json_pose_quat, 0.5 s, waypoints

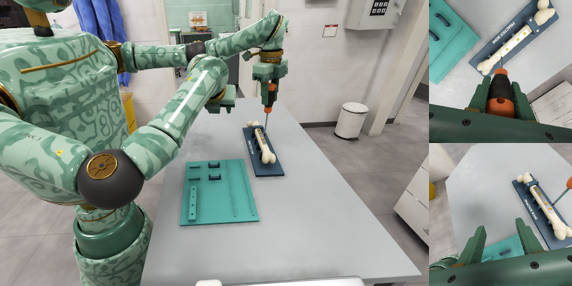R 477 119 1071, 1 71 -71, 100 -1 1, 50. L 635 189 1081, 7 0 -100, 70 72 5, 33. Base. Camera 572 -495 1345, -15 82 -54, 99 16 -3
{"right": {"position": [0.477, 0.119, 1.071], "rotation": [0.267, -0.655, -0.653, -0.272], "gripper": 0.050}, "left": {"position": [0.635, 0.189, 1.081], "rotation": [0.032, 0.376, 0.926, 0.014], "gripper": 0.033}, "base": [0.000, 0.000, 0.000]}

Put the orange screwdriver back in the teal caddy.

{"right": {"position": [0.477, 0.119, 1.070]}, "left": {"position": [0.598, 0.192, 1.106], "rotation": [-0.027, 0.074, 0.997, -0.007], "gripper": 0.000}}
